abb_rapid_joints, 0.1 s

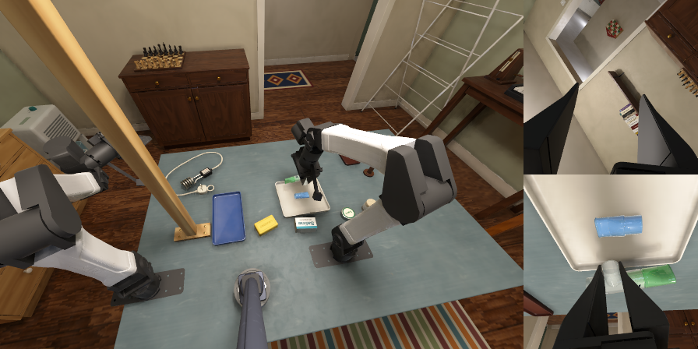R joints 15 -8 123 50 97 10, 306 -246 69, 28 -4 -96, -7 100 -6, 20. L joints -24 0 136 -51 30 37, 468 304 211, 81 -59 4, 51 67 -54, 74. Camera -85 -13 640, 62 -10 -78, -16 -99 0
T_ROB_R: MoveAbsJ [15.1,-8.3,123.5,49.6,96.5,9.9], vmax, fine, tool0;
T_ROB_R: g_MoveTo 20.1;
T_ROB_L: MoveAbsJ [-23.7,0.4,135.5,-50.6,30.3,36.6], vmax, fine, tool0;
T_ROB_L: g_MoveTo 74.1;

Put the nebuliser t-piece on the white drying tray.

T_ROB_R: MoveAbsJ [15.0,-8.3,123.5,49.0,96.7,9.7], vmax, fine, tool0;
T_ROB_R: g_MoveTo 10.1;
